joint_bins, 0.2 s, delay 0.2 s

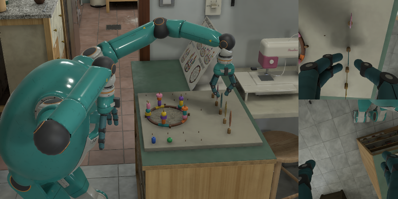R joints 124 98 -49 141 136 -102 -10, 262 -238 1055, 0 0 -100, 0 100 0, 126, tips 0 -75 146, 12 74 147, -12 74 147. L joints 132 63 -110 62 -61 84 35, 631 310 956, -1 -1 -100, 97 26 -1, 21, tips 0 20 145, 12 -19 147, -12 -18 147. Torso joints 391. Base. Camera 610 -1412 1826, -15 87 -47, 99 17 -1

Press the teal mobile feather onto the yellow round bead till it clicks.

128 128 128 128 128 128 128 255 128 128 128 128 128 128 128 128 128 125 128 128 129 127 125 128 16 128 126 128 128 130 128 128 131 128 128 128 128 128
